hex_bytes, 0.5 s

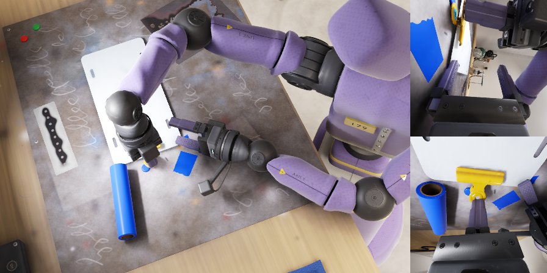R -179 1021 479, 13 98 -12, 81 -3 58, 0. L -121 1003 533, -93 6 36, -6 -100 2, 67. Camera 1053, -6 89 46, 100 7 0

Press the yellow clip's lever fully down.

7D783A51D800800801FFF803A4C7B98007FF800000
